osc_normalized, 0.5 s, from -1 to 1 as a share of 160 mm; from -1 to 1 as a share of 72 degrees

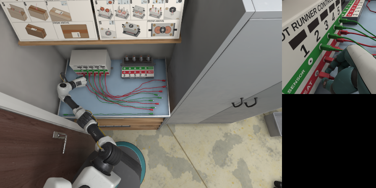R 618 -502 946, 47 -54 -70, -75 -66 0, 1, tips 15 36 123, 16 58 124, 6 45 63, -10 43 56, -22 42 51. Base. Camera -114 -293 2094, 20 -28 -94, -83 -56 -1

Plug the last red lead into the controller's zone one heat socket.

[0.012, -0.005, -0.003, 0.000, 0.000, 0.000, 1.00, 0.020, 0.084, -0.049, 0.018, -0.081, -0.060, 0.000, 0.000, 0.000, 0.000, 0.000, 0.000, 0.000, 0.000, 0.000, 0.000, 0.000, 0.000]
